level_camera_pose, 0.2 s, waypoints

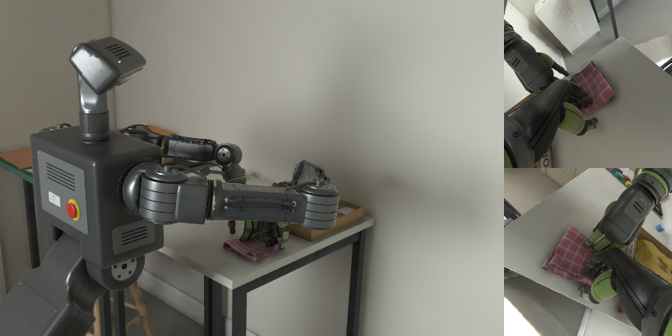R 76 730 1574, 4 98 -18, -69 16 71, 31, tips 15 24 125, 21 70 125, 4 70 125, -12 70 121, -27 72 109. L -25 729 1636, -16 99 4, -70 -14 70, 30, tips 15 -24 125, 21 -70 126, 4 -69 126, -13 -70 122, -27 -72 109. Base. Camera 753, 1 31 95, 100 -2 0
R519683643504598482431516571031t500500500i500500500m500500500r500500500l500500500 L494682659484599504430486570030t500500500i500500500m500500500r500500500l500500500 B500500500

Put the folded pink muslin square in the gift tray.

R520683642504598482431516571030r499499501 Li499501500
